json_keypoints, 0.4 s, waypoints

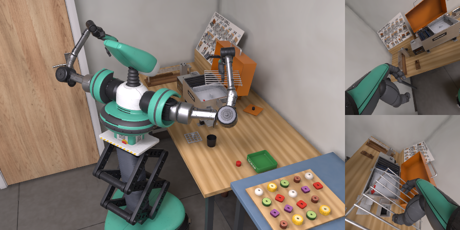R 453 -312 363, 3 -2 -100, 84 54 1, 65, tips 15 5 124, 24 86 125, 6 86 125, -10 42 56, -22 42 51. L 306 367 402, 0 0 -100, -94 34 0, 35, tips 15 -22 124, 24 -72 126, 6 -72 125, -10 -41 66, -22 -39 60. Base. Camera -1015 -1035 1265, 66 48 -58, 57 -82 -4
{"right": {"points": [449.1, -308.5, 483.3, 417.0, -334.8, 362.9, 488.7, -288.3, 363.9], "thumb": [15.2, 5.5, 124.4], "index": [23.7, 85.9, 125.5], "middle": [6.2, 85.9, 125.5], "ring": [-10.0, 42.2, 56.3], "little": [-21.6, 41.6, 51.4]}, "left": {"points": [306.0, 367.2, 521.9, 279.7, 376.2, 402.0, 331.8, 357.5, 401.9], "thumb": [15.3, -21.5, 124.3], "index": [23.8, -71.9, 125.7], "middle": [6.3, -71.8, 125.4], "ring": [-10.2, -40.6, 66.3], "little": [-21.6, -38.7, 59.5]}, "base": [0.0, 0.0, 0.000]}

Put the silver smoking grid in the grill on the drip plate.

{"right": {"points": [513.2, -218.4, 472.7, 496.6, -248.7, 352.5, 540.7, -193.1, 353.3], "thumb": [18.0, 44.9, 117.2], "index": [22.4, 68.2, 124.5], "middle": [5.3, 67.3, 121.9], "ring": [-10.5, 41.7, 56.8], "little": [-21.2, 41.6, 51.4]}, "left": {"points": [305.7, 367.6, 521.9, 279.4, 376.4, 401.9, 331.5, 357.7, 401.8], "thumb": [15.4, -20.9, 124.4], "index": [23.7, -72.0, 125.7], "middle": [6.3, -71.9, 125.3], "ring": [-10.2, -40.7, 65.8], "little": [-21.3, -38.7, 59.6]}, "base": [0.0, 0.1, 0.000]}
